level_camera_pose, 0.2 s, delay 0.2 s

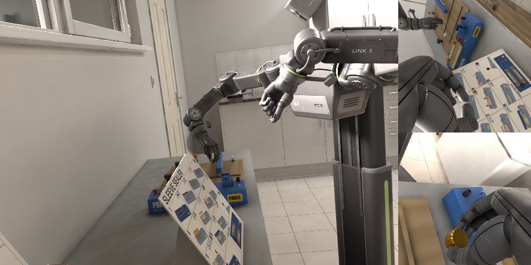R 8 402 1522, 0 100 0, 57 0 -82, 18, tips 13 22 104, 20 54 105, 5 53 105, -8 34 48, -18 35 43. L 161 167 920, -53 82 -22, 9 -21 -97, 0, tips 15 -31 91, 16 -48 92, 6 -37 62, -8 -34 56, -18 -33 50. Base. Camera 535, -2 18 98, 99 13 0
R502601631500600500557500418018t500500500i500500500m500500500r500500500l500500500 L540542480447582478509479403000t500500500i500500500m500500500r500500500l500500500 B500500500

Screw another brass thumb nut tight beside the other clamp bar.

R493601605500600500549500413003t501510498i499495498m500496498r499501499
